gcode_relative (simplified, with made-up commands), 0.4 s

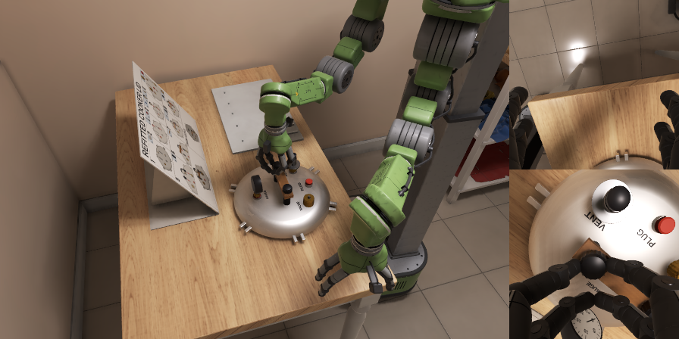R 452 128 889, 0 0 -100, -75 66 0, 21, tips 18 -19 146, 18 18 147, -18 6 142, -18 -7 142. L 356 552 938, 0 -1 -100, 100 -8 0, 126, tips 18 74 147, 18 -74 147, -18 -74 147, -18 74 147. Base. Camera 613 937 1730, -8 -69 -72, -99 15 -3

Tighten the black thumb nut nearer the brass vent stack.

T1 G91 G1 X4.8 Y-14.4 Z-0.3 A-0.1 B0.1 C-50.2 S6.6
